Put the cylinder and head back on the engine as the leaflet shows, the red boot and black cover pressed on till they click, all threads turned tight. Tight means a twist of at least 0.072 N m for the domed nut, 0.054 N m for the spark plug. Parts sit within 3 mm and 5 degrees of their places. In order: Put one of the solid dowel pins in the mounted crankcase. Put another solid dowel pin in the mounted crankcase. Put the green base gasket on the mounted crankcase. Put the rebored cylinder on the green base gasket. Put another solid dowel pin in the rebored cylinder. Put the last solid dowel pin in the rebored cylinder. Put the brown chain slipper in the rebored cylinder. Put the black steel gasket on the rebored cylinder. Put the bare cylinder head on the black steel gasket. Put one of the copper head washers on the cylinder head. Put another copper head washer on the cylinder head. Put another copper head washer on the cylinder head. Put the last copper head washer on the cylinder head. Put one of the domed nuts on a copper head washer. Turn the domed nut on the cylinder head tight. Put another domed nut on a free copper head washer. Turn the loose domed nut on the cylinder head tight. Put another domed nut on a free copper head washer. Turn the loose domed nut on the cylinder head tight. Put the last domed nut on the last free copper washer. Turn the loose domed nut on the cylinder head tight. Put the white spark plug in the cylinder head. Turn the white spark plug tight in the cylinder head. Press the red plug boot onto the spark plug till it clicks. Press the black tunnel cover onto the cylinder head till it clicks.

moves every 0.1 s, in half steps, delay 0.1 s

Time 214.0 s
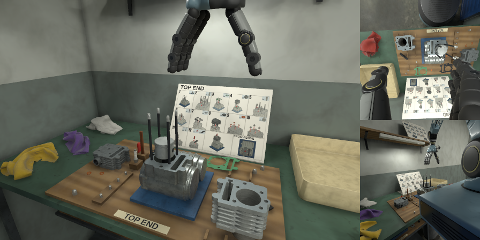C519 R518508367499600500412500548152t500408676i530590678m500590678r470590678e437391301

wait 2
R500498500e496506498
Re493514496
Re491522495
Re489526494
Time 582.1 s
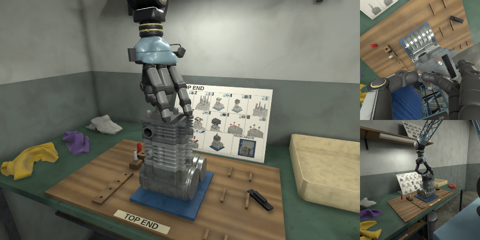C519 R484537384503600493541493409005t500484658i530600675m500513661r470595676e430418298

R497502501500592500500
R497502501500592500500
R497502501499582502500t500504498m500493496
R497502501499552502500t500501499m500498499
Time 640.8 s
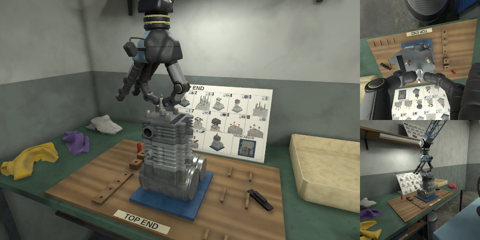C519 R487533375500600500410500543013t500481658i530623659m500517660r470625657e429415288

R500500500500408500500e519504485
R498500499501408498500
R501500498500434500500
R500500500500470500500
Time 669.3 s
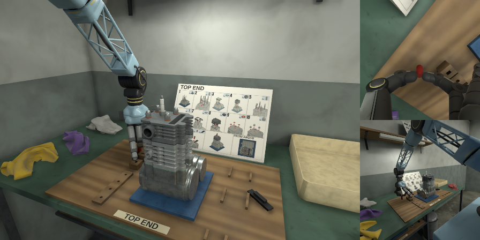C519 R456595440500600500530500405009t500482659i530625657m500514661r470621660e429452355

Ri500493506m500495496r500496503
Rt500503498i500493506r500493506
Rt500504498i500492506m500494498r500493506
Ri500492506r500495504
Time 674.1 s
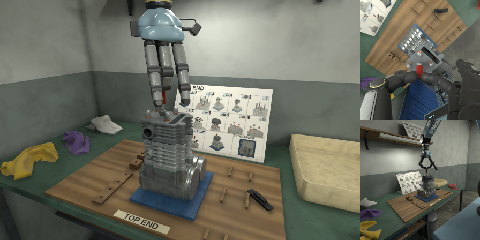C519 R488524375499600500529500404007t500482658i530596676m500513660r470602674e416413295

hold
hold
R500508500t500505497i500501499m500491495r500507496
R500518500t500509495i500504498m500485492r500508495
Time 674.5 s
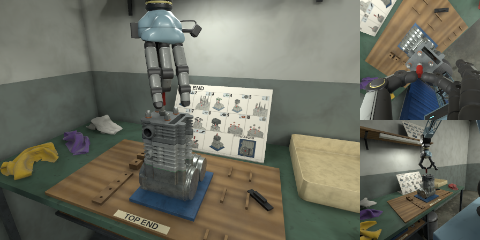C519 R488524375499600500529501404007t500482658i530596676m500513660r470603673e416413295

R500524500t500513492i500503498m500479487
R500522500i500501500r500504497
R498520499i500498501r500500499
Ri500497501r500499500
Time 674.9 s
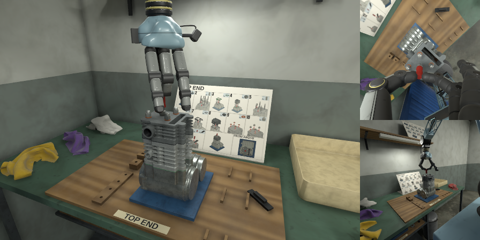C519 R488527375500600501529501404009t500482658i530598675m500514660r470608670e417414295

Ri500497501r500495503
Rr500492505
R500514500
R500524500
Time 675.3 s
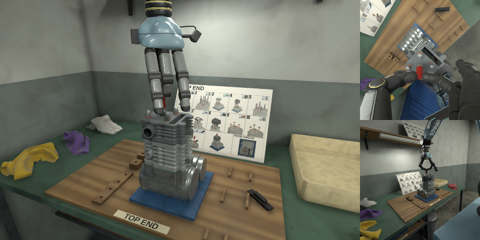C519 R488527375500600501529501404009t500482658i530595676m500514660r470602674e417414295

R500532500
R500532500
hold
hold
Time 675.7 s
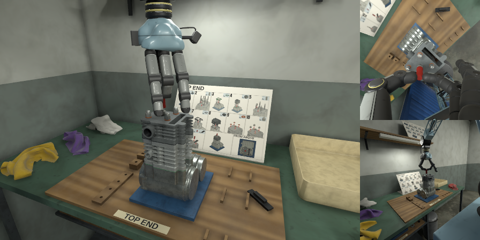C519 R488528375500600501529501404010t500482656i530595676m500515658r470600675e417414296

R500530500
R500534500
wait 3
R500516500
R500504500
R500502500
hold
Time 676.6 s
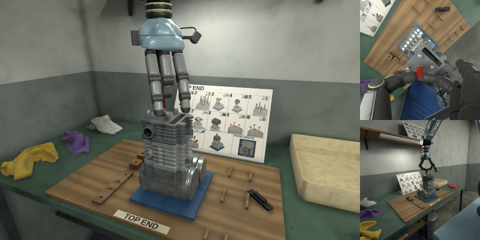C519 R488527375499600501529501404009t500482657i530595676m500514659r470600675e417414296

hold
hold
R500500500t500511495i500499501m500482491
R500496500t500509496m500485493
Rt500507497m500488494
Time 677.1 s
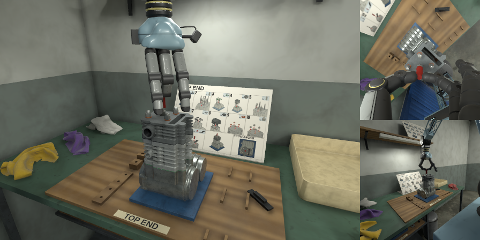C519 R488527375499600500529501404009t500482658i530595676m500514660r470600675e417414295

Rt500506497m500489495
Rm500491495
Rt500505498m500491496
Rt500503498m500494497
Rt500501499m500498499
R500500500t500499500m500501500
hold
Rt500499500m500501500
Rt500499500m500501500
Rt500496500m500503500
Rt500494500i500510495m500506500r500508495
Rt500496500i500517491r500514491
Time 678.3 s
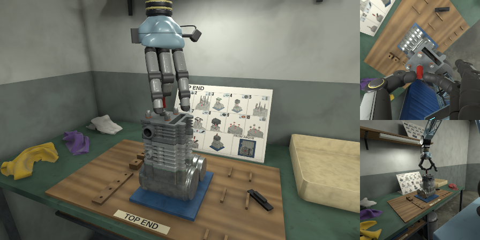C519 R488527375499600500529501404015t500479658i530595677m500517661r470600674e417414295

Rt500499499i500517490m500503499r500518488
Ri500516490m500500499r500514490
Rt500501500i500513490r500511491
R503498499t500499500i500511491m500501500
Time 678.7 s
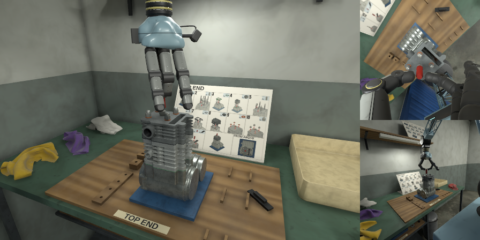C519 R488527375499600500529501404021t500477657i530615665m500521660r470619662e417414295

R513492498t500495500i500507494m500505500r500505496
R531492494t500492500i500504496m500508500r500505496e518504501
R565516490500498500500t500489501m500511500
R597546485500496500500t500491501
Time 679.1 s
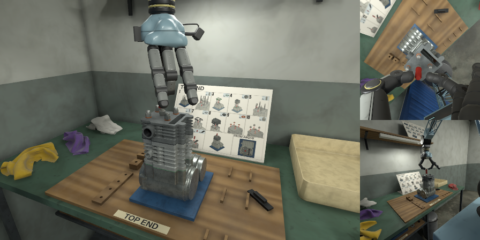C519 R492526374499600500529500404031t500472658i530623658m500526660r470624658e421415296

R616568484500494500500
R623572483500494500500t500497500i500501500r500502498
R625570479499494497500m500501500
R627572480499494497500
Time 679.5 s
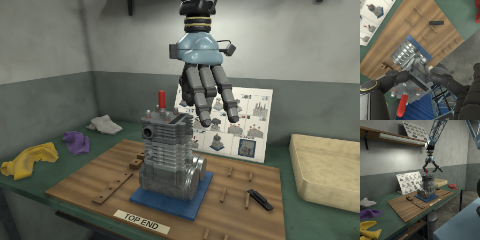C519 R515539371499600500533500405045t500465658i530625656m500533660r470623659e437423306

R624572481501494498500
R624572481501494498500e597560523
R621578482502494496500
R612588483502496496500
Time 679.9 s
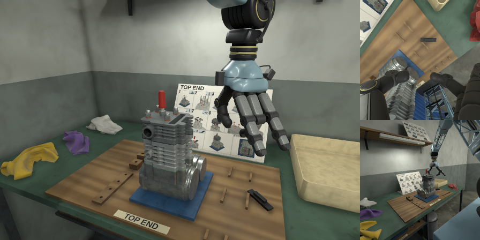C519 R541553367499600499537500407046t500464658i530625657m500533660r470623659e457435312

R584610489502496496500
R554626493
R526632498
R509622500e544552519
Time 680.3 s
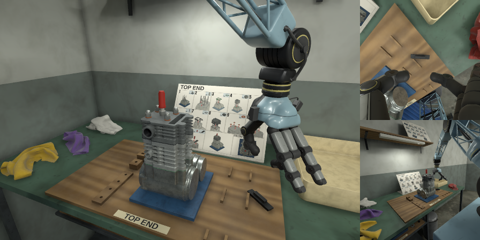C519 R556576365499600500539500408046t500464658i530625657m500533660r470623659e471449317

R499600502
R497570501
R497534501
R497512501
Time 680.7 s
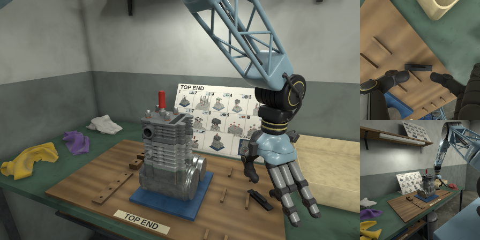C519 R557594365500600500539500408046t500464658i530625657m500533660r470623659e477456319

R500500500500500500500
hold
hold
R497510501500502500500
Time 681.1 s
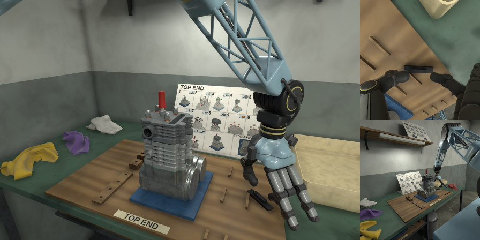C519 R557595365500600500539500408046t500464658i530625657m500533660r470623659e477456319

R494522503500504500500
R496528503
R499522502
R501512498
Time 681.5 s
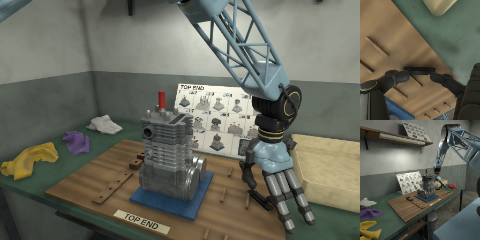C519 R556599365500600500538500407046t500464658i530625657m500533660r470623659e478458321

hold
hold
Rm500498500r500502498
Rt500504500m500495500
Rm500495500
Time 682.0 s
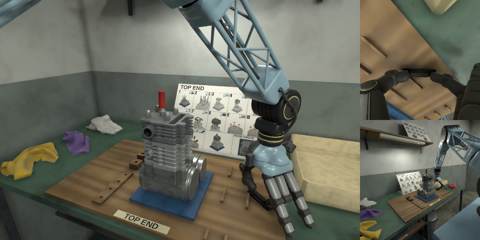C519 R556600365500600500538500407045t500464658i530625657m500532660r470622659e478459321

Rt500503500m500495500
Rt500505500m500495500
Rt500503499m500497499r500502498
Ri500497502m500495498r500500499
Rt500504498i500496504m500494497r500499501
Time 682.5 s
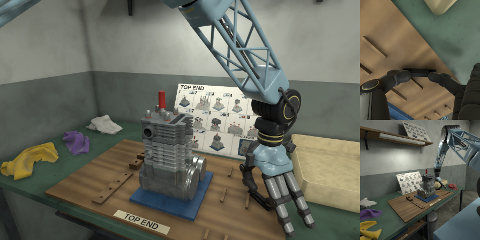C519 R556600365500600500538500407037t500468658i530624658m500529661r470621661e478458321

Ri500496503r500499501
Ri500499501m500495498
hold
R500498500t500504499i500496503m500494499r500498501
R500478500500494500500t500505498i500497503m500493498r500497502
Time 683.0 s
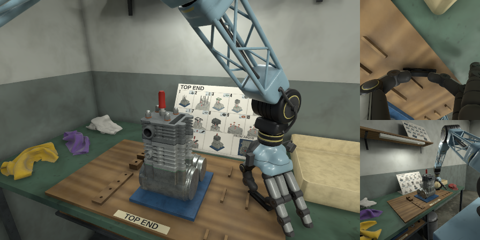C519 R556600365500600500538500407036t500468658i530620661m500528659r470619662e478458321

R500452500500486500500
R498422499500468500500t500506498i500496503m500491497r500494504
R498406499500448500500t500507497i500495504m500490496r500493505
R499382502500432500500i500495504m500489496r500492505e480450448
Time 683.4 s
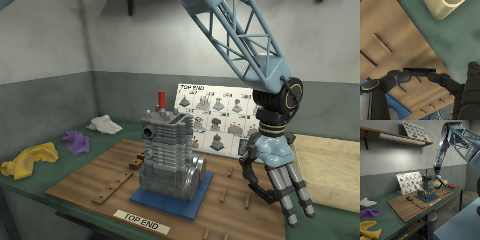C519 R556589365500600500552500414035t500469658i530615665m500527660r470614665e474452316

R498366499500422500500t500508497m500488495r500493505
R494358499500414500500i500499500r500493504
R484362500499410502500t500509496i500499500m500487494r500494504
R464376503497410501500
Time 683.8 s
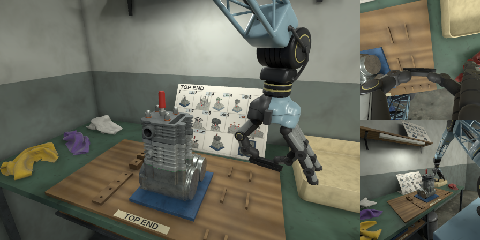C519 R555562365501600501590500456035t500469658i530610669m500527660r470605671e468441305

R442392502497410501500t500510496i500501499m500485494r500495502
R412412507499410502500
R394428506499410502500i500503498m500484493r500496502e436444451
R374444509499412502500r500496502e428444452
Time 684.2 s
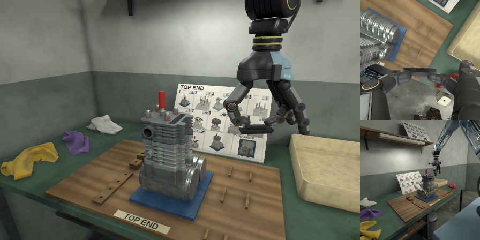C519 R542541366501600500598499519035t500469658i530605672m500528660r470599674e456429296

R365452509499412502500
R360458510499414502500
R363460509499418502500
R378468506499428502500
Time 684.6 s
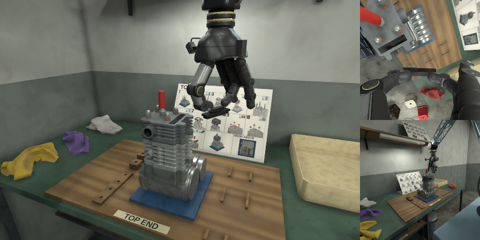C519 R515531368501600500569499573035t500469658i530605672m500527660r470596676e439418287

R401480505499440502500i500503498r500498501
R443512505498464504500
R477538504498486504500
R499538502
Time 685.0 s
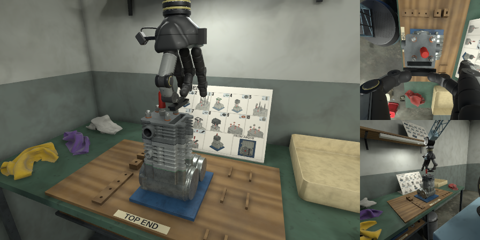C519 R497530369501600500539500592035t500469658i530605672m500527660r470595676e432416285

hold
hold
hold
hold
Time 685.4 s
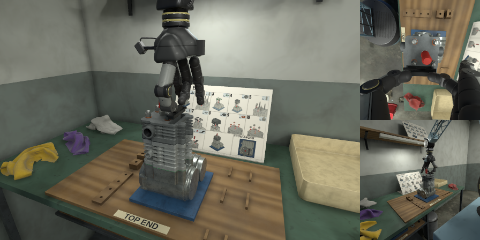C519 R497533369500600499539500592035t500469658i530605672m500527660r470595676e433416286

hold
R497506501501500498500
R496512503
R499514502499500497500
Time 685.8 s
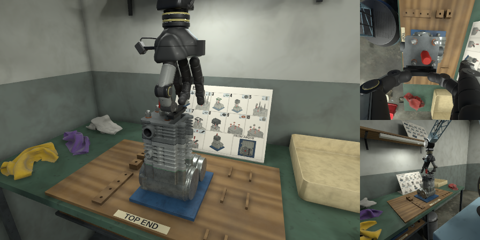C519 R497534369501600500539500592035t500469658i530605672m500527660r470595676e433416286

R503512499
R504510497
R501506498
R500504500
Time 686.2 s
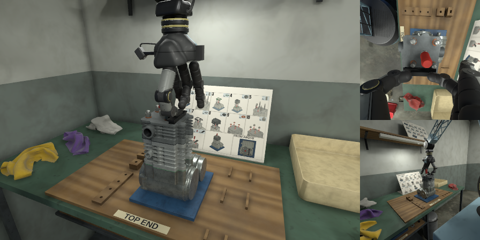C519 R498536369501600499539500592035t500469658i530605672m500527660r470595676e434416287

R500506500
hold
hold
hold
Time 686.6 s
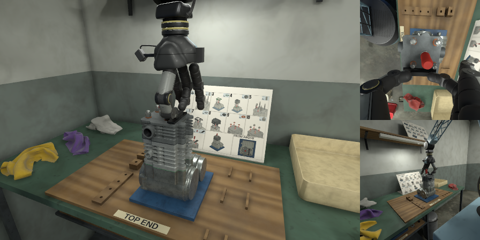C519 R498537369501600499539500592035t500469658i530605672m500527660r470595676e434416287

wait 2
R500510500t500515493i500504497m500477488r500502499
R500518500t500520490m500470483
R500526500i500503498r500501499
R500534500
R500534500r500499500
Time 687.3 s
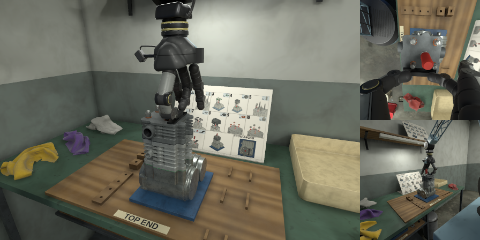C519 R498538369502600500539500592036t500469657i530604673m500528659r470596676e435416287

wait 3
R502532501
R502534501
hold
hold
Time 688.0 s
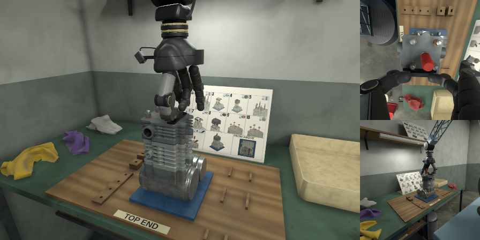C519 R498538369502600500539500592037t500468656i530605672m500528658r470595676e435417287

R500518500
R500504500
R500502500
hold
hold
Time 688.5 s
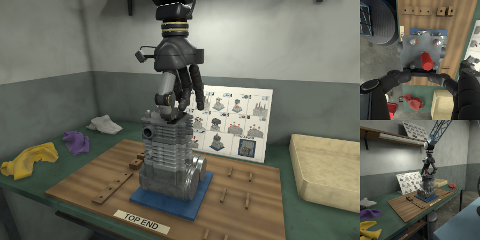C519 R498538369501600499539500592035t500469658i530605672m500528659r470595676e434417287

hold
R500500500t500517492i500502499m500474487r500498501
R500496500t500514494m500479491
R500496500t500510496i500501499m500485494
R500496500t500508497i500501499m500488495
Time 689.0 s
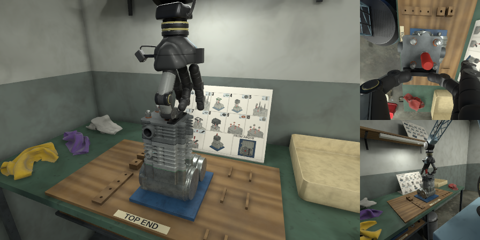C519 R498537369501600499539500592035t500469658i530606671m500527660r470593676e434417287

Rt500507497m500490496
Rt500506497i500498501m500491496r500501500
Rt500504498m500494497
Rt500501499i500499501m500498499r500499500
Rt500499500i500501499m500501500r500499500
hold
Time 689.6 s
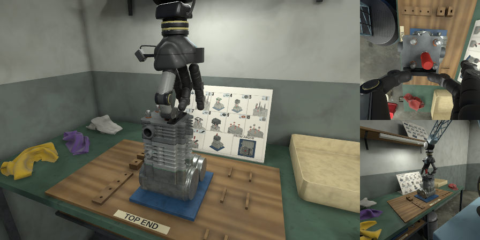C519 R498537369502600499539500592035t500469659i530606672m500527660r470593677e434416287

R500498500t500499500m500502500
Rt500498500i500503498m500502500r500504498
Rt500495500i500511493m500505500r500515492
Rt500496500i500514490r500522488
